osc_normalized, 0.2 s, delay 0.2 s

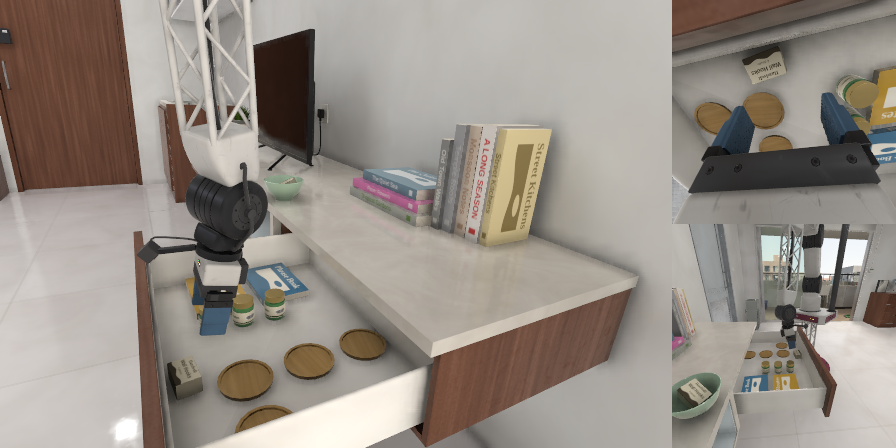R 560 183 113, -14 15 -98, 72 69 1, 83. Camera 98 -168 465, 90 27 -33, 30 -95 5

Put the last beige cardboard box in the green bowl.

[-0.029, 0.003, -0.086, 0.000, 0.000, 0.000, -0.77]
